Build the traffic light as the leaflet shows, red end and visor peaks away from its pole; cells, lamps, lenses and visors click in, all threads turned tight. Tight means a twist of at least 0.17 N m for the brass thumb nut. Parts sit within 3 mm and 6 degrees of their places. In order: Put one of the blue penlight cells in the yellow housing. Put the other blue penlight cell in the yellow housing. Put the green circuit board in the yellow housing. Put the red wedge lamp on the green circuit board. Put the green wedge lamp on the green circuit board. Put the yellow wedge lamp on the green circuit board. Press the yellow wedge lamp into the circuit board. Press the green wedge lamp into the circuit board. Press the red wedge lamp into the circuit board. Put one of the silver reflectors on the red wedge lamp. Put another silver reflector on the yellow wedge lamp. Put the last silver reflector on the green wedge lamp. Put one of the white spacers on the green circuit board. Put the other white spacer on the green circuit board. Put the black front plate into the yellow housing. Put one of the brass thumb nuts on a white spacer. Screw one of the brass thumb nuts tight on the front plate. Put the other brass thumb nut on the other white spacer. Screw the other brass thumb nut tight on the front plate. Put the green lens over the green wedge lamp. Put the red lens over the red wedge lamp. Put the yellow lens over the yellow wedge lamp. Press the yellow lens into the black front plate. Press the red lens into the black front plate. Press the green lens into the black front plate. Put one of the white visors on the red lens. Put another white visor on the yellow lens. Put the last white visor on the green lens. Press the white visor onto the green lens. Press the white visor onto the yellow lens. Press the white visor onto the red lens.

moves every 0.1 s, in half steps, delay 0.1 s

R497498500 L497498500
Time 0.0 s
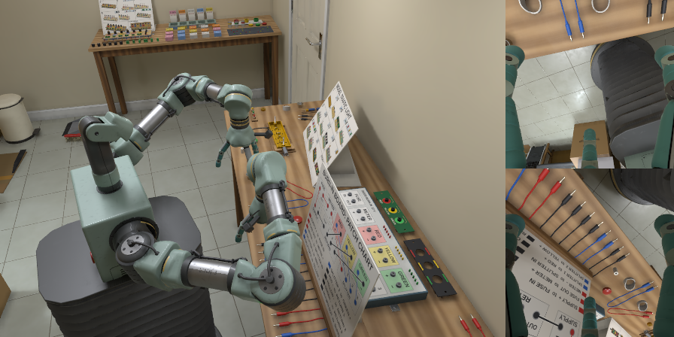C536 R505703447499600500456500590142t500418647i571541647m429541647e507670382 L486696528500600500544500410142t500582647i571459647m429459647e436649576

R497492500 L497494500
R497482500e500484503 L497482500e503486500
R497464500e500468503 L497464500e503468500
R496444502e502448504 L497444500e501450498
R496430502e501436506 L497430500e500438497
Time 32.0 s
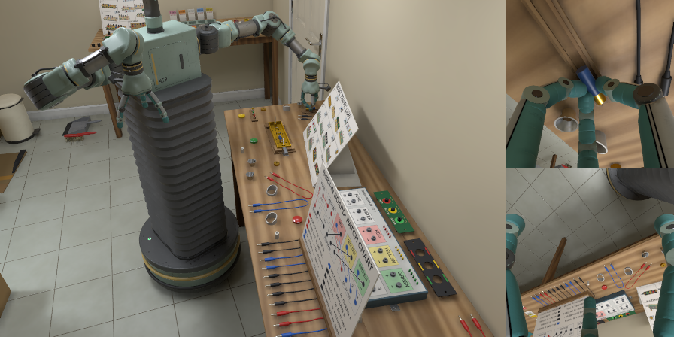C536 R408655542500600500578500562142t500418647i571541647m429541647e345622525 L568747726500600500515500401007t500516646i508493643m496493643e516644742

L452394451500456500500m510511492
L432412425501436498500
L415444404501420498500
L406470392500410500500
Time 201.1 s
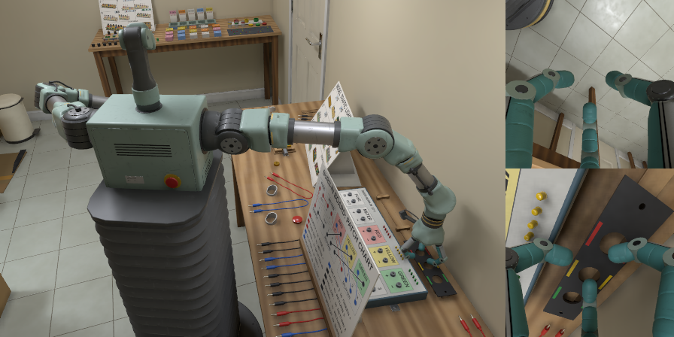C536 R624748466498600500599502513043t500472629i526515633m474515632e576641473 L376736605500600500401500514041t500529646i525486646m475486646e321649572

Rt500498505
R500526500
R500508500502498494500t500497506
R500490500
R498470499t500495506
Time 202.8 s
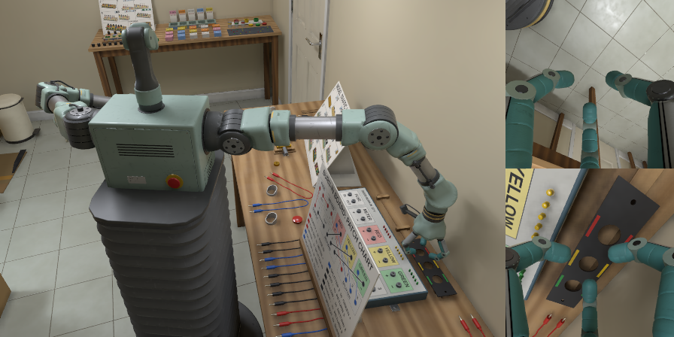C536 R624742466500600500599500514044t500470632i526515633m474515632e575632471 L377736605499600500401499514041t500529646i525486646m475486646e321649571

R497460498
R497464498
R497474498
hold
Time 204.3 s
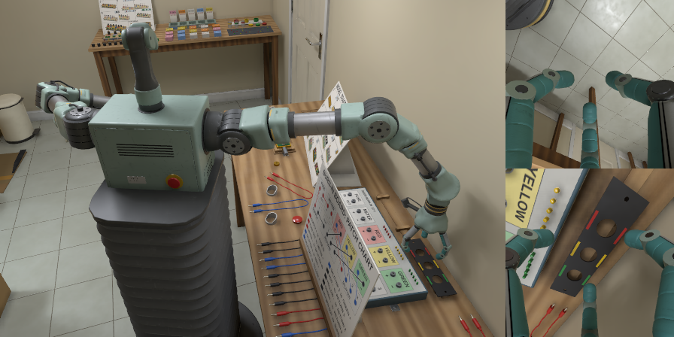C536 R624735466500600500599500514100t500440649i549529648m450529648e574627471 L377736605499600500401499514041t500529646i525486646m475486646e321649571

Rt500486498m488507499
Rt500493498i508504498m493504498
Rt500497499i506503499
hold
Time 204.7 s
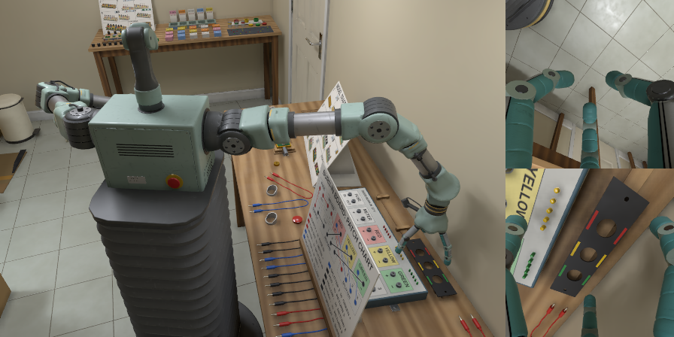C536 R624735466500600500599500514142t500420647i568540647m432540647e574627471 L377736605499600500401499514041t500529647i525486646m475486646e321649571

Rt500499500
Rt500504500i496498500m503498500
Rt500512500i489494500m510494500
Rm510494500
Rt500509499i491495499m509495499
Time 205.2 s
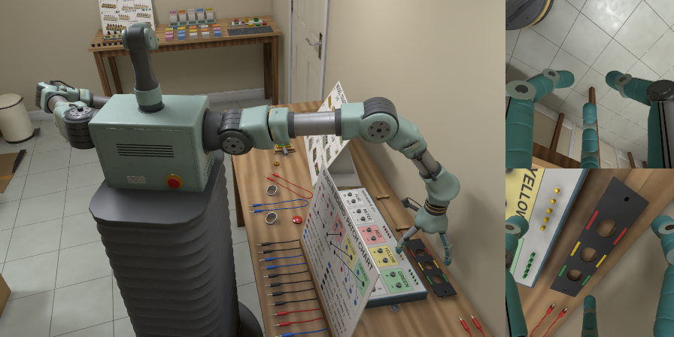C536 R624736466500600500599500514136t500424647i566538647m434538647e574627471 L377736605499600500401499514041t500529646i525486646m475486646e321649571

Rt500506499i491495499m509495499
Rt500505500i490494500m510494500
Rt500505500i489494500m510494500
Rt500507500i489494500m511494500
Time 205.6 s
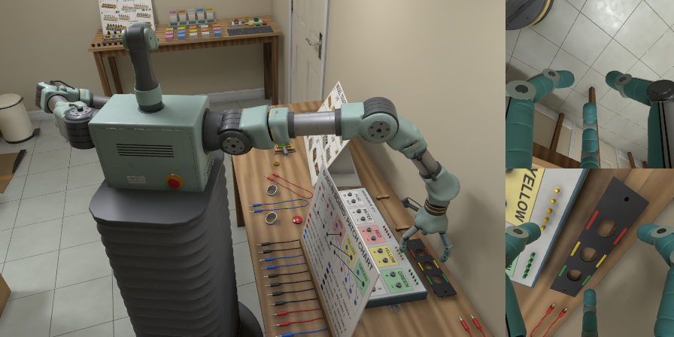C536 R624736466500600500599500514110t500435646i554531646m447531646e574627471 L377736605499600500401499514041t500529647i525486646m475486646e321649571

Rt500508500i490494500m510494500
Rt500508500i490494500m510494500
Rt500508500i490494500m510494500
Rt500509500i490494500m510494500
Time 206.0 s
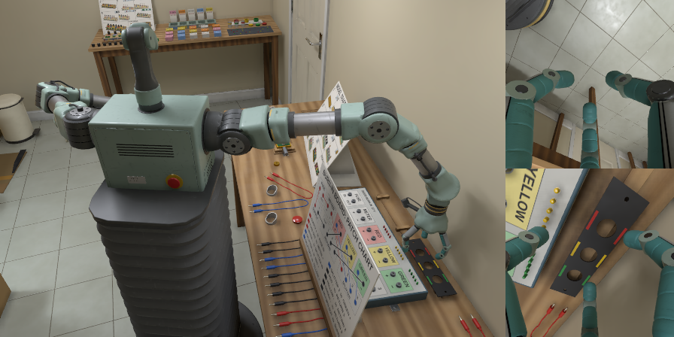C536 R624736466500600500599500514085t500444647i541524647m459524647e574627471 L377736605499600500401499514041t500529647i525486646m475486646e321649571

Rt500509500i490494500m510494500
Rt500512500i490494500m510494500
Rt500512500i495497500m504497500
Rt500512500i496497500m505498500
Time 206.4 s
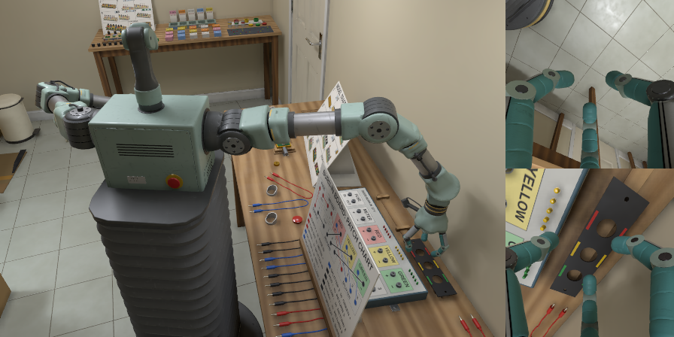C536 R624736466500600500599500514058t500456647i529517647m471517647e574627471 L377736605499600500401499514041t500529646i525486646m475486646e321649571

Rt500512500i497498500m503498500
Rt500502499i495497499m505497499
Rt500504498i490495497m509495497
Rt500501500i499500500m501500500
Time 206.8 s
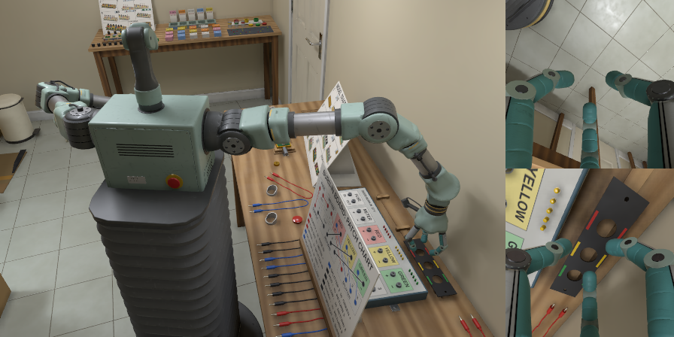C536 R624736466500600500599500514042t500469646i524514646m476514646e574627471 L377736605499600500401499514041t500529646i525486646m475486646e321649571

Rt500505500i498499499m503499499
Rt500500501i504502501m496502501
Ri500500501m499500500
Rt500501500i503501501m497501501
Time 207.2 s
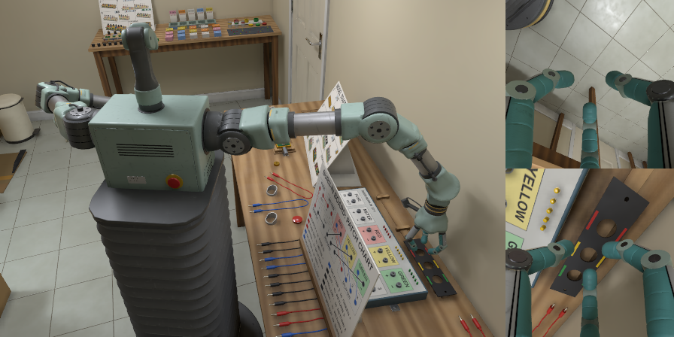C536 R624736466500600500599500514036t500471646i522513645m479513646e574627471 L377736605499600500401499514041t500529647i525486646m475486646e321649571

Rt500502500i502501501m498501501
hold
hold
hold
R498498499
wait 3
R498498496
hold
hold
R498498499
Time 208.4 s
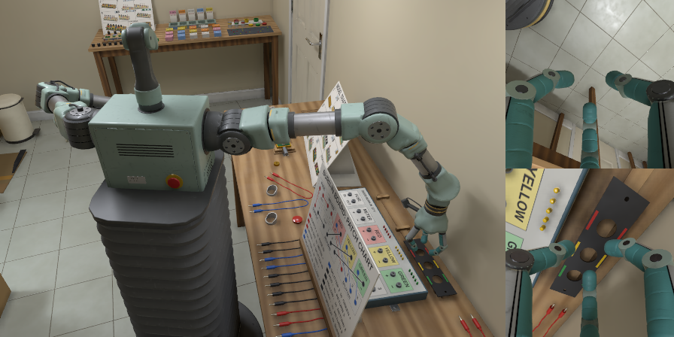C536 R624736466500600500599500514038t500473646i524514647m476513646e574627471 L377736605499600500401499514041t500529647i525486646m475486646e321649571

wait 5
R497498498
hold
hold
R498500499
R498508499
R500520500
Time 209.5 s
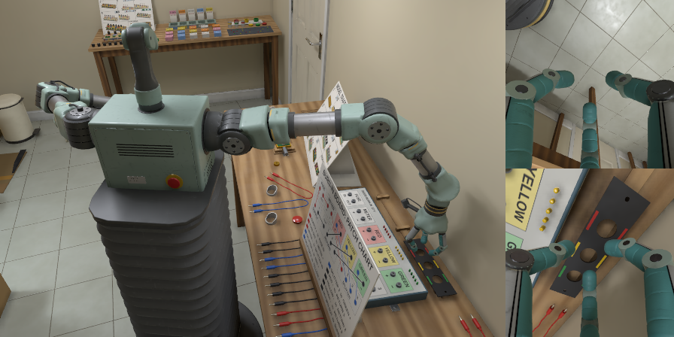C536 R624736466500600500599500514038t500473646i524514647m476513646e574627471 L377736605499600500401499514041t500529646i525486646m475486646e321649571

R501530498
R501534498
R501532498
R500528500
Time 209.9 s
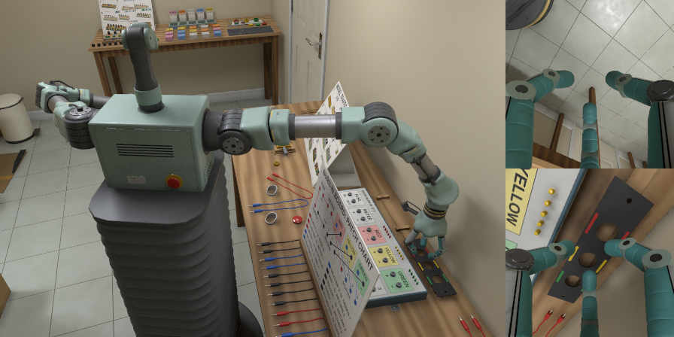C536 R624740467500600500599500514038t500473646i524514647m476513646e575631472 L377736605499600500401500514041t500529647i525486646m475486646e321649571

R498526499
R498522499
R497516498
hold
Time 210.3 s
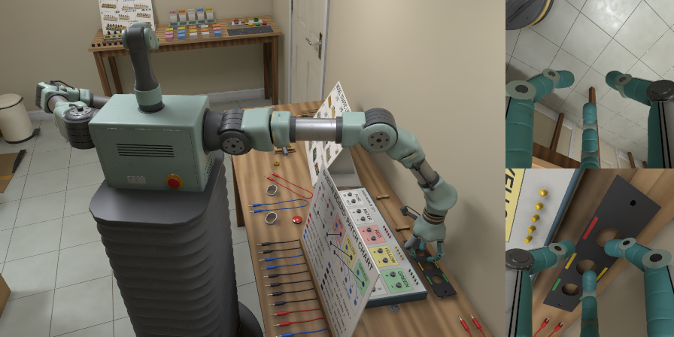C536 R625745467500600500599500514038t500473646i524514647m476513646e575636472 L377736605499600500401500514041t500529646i525486646m475486646e321649571

hold
hold
hold
R498502496
R498504496
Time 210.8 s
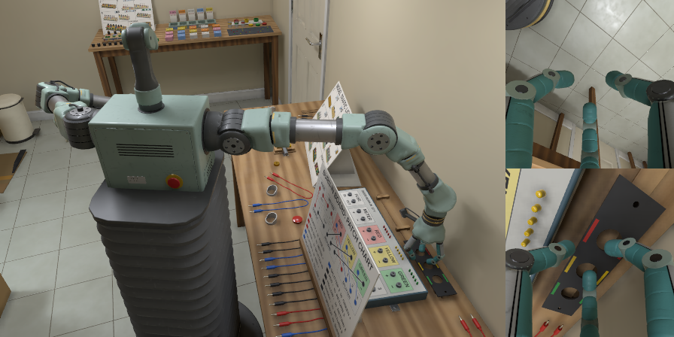C536 R624746467500600500599500514038t500473646i524514647m476513646e576637472 L377736605499600500401500514041t500529647i525486646m475486646e321649571

R500508497
R501510498
R503510500
R504508498
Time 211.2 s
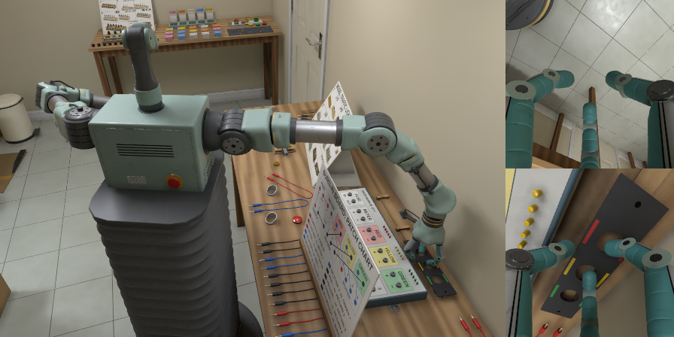C536 R625748467500600500599500514038t500473646i524514647m476513646e576638473 L377736605499600500401499514041t500529646i525486646m475486646e321649571

R506506499
R506504499
R506502499
R504500498
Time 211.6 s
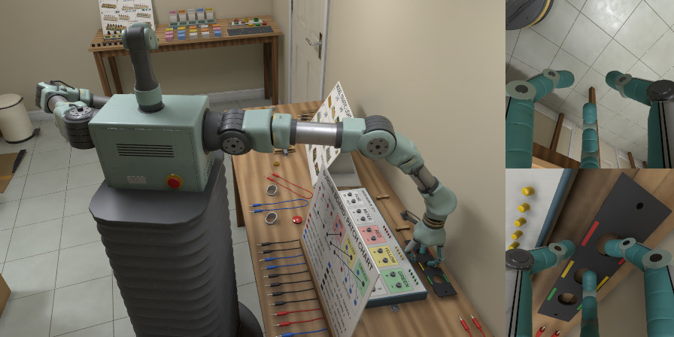C536 R626749467500600500599500514038t500473646i524514647m476513646e576641473 L377736605499600500401500514041t500529646i525486646m475486646e321649571

hold
hold
R498498499
hold
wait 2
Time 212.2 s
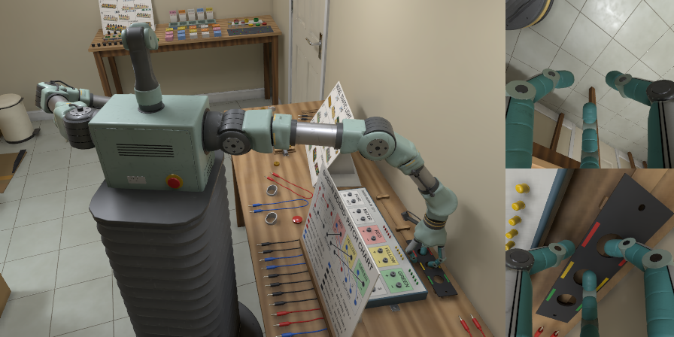C536 R626749467500600500599500514038t500473646i524514647m476513646e576642473 L377736605499600500401499514041t500529647i525486646m475486646e321649571

hold
hold
R498498499
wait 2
Rt500503500i496498500m503498500
R498496499t500504500m504498500
Rt500504500i495497500m504498500
Rt500504500i495497500m504498500
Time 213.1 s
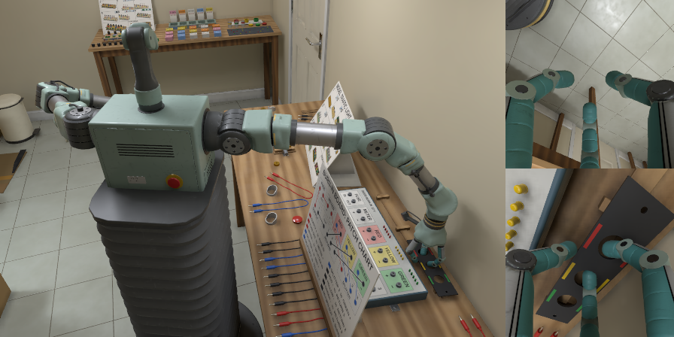C536 R626750467500600500599500514032t500476646i521512647m479512647e576642474 L377736605499600500401499514041t500529646i525486646m475486646e321649571

Rt500504500i495497500m504498500
Rt500502501i498499500m502499500
Rt500502499i496497498m505497498
Rt500505497i491495495m509495495
hold
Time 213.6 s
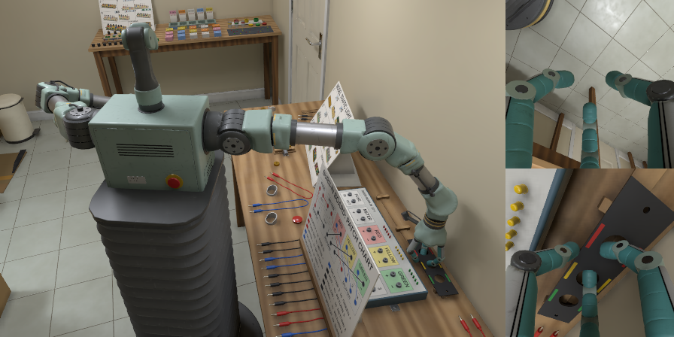C536 R626749467500600500599500514027t500478647i518510647m481511647e576642474 L377736605499600500401500514041t500529647i525486646m475486646e321649571

Rt500505498m508496496
hold
Ri492497497
Rm508497497
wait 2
R498494499
R498490499
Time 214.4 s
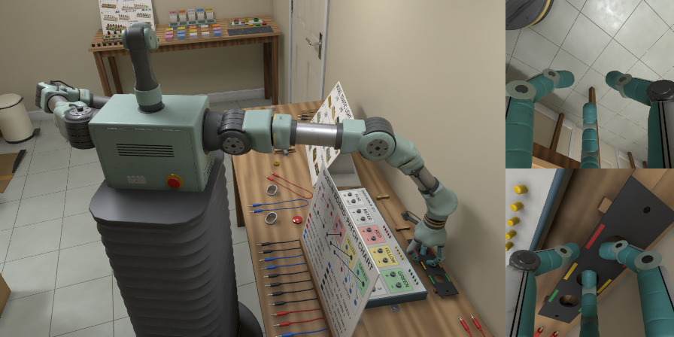C536 R626749467500600500599500514025t500479646i517509646m482510646e576642474 L377736605499600500401499514041t500529646i525486646m475486646e321649571

R498486499
R497480498
R497476498
R497470498
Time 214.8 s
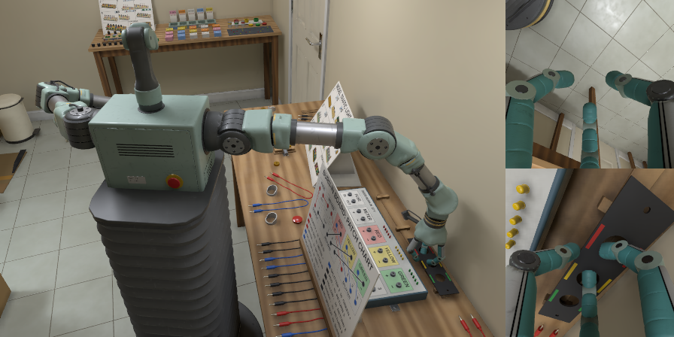C536 R626748467500600500599500514025t500479646i517509646m482510646e576641473 L377736605499600500401499514041t500529646i525486646m475486646e321649571

R498466499
R500460497
R500456497
R497454498e496462489
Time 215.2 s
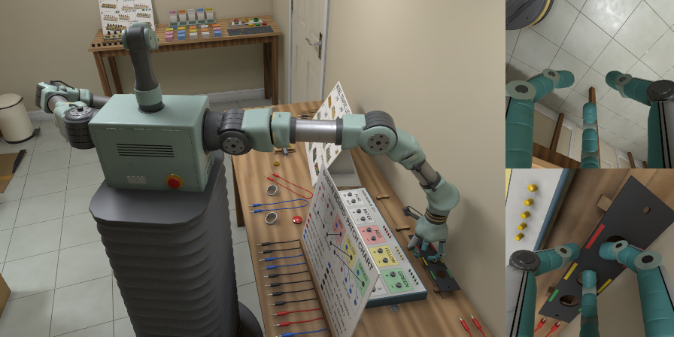C536 R626744467500600500599500514025t500479646i517509646m482510646e576637473 L377736605499600500401499514041t500529647i525486646m475486646e321649571

R498464499e496472489
hold
hold
R497494498
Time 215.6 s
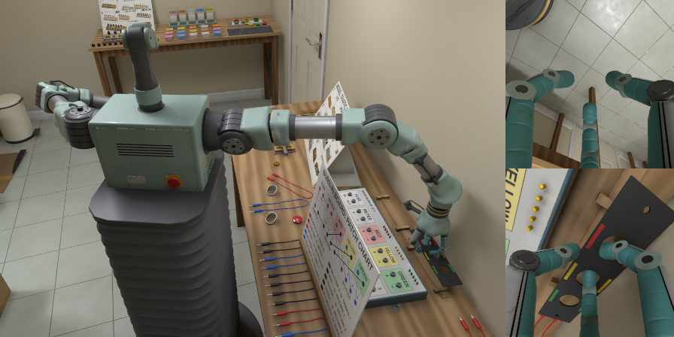C536 R627738467500600500599500514025t500479646i517509646m482510646e575632471 L377736605500600500401500514041t500529646i525486646m475486646e321649571

hold
hold
R497474498i491498496m508497497
R497452498
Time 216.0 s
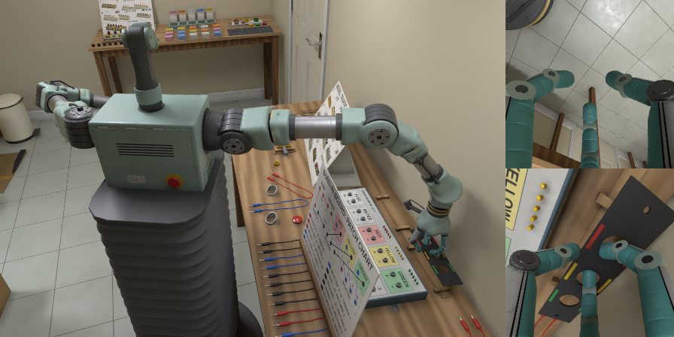C536 R626738467500600500599500514025t500479646i517509646m482510646e575631471 L377736605499600500401499514041t500529647i525486646m475486646e322649572

R500420497
R500400497
R498398499
R497410498
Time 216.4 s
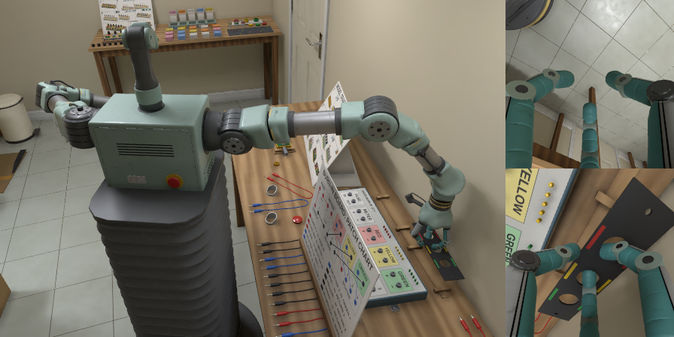C536 R627730467500600500599500514025t500479646i517510646m481510646e574624470 L377736605499600500401499514041t500529646i525486646m475486646e321649571

R496440499
R498466499
hold
hold
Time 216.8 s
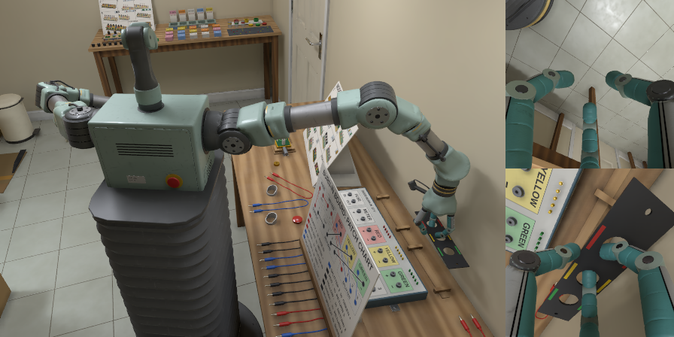C536 R626719467500600500599500514025t500479646i517510646m481510646e572616469 L377736605500600500401500514041t500529646i525486646m475486646e322649572

hold
hold
R481482495
R463466492
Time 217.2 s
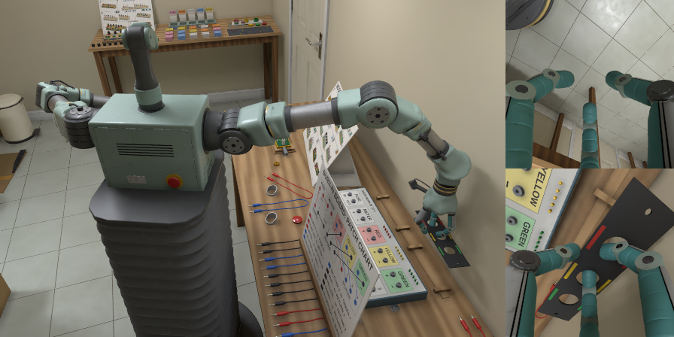C536 R627718467500600500599500514025t500479646i517510646m481510646e572615469 L377736605499600500401499514041t500529646i525486646m475486646e322649572

R437442490i493497497m509498496
R415422485e456390511
R399408483
R392400483
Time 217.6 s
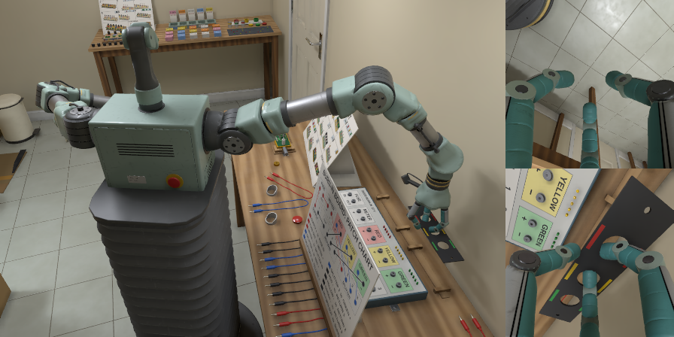C536 R618710466500600501599500514025t500480646i517510646m482511646e568605468 L377736605499600500401499514041t500529646i525486646m475486646e321649571

R388398485e426376521
R387396483499500502500e418382518
R388396482
R392400483e410396519
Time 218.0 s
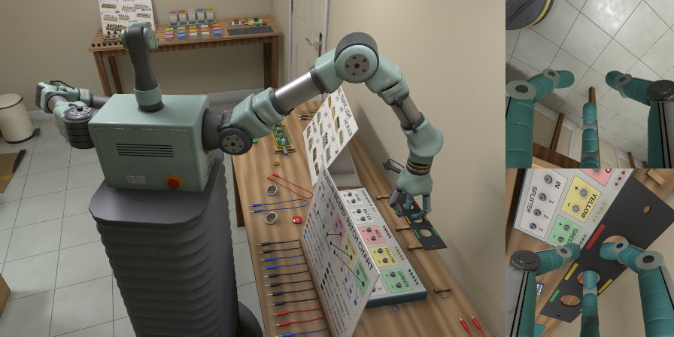C536 R602695463500600500599499514025t500480646i517510646m482511646e557586471 L377736605499600500401499514041t500529646i525486646m475486646e321649572

R410418486e423418519
R430438489500500500500e439440516
R449454491e455460516
R456464491500500503500e475472559
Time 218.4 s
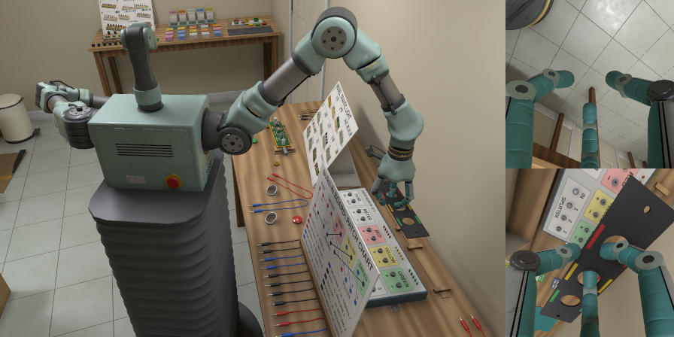C536 R588683461501600500599500514025t500480646i517510646m482511646e545572473 L377736605500600500401500514041t500529647i525486646m475486646e322649572

R460466492e496486610
R463466492e511502650
R458458493e517522677
R447446490i491497497m508496497e520542684
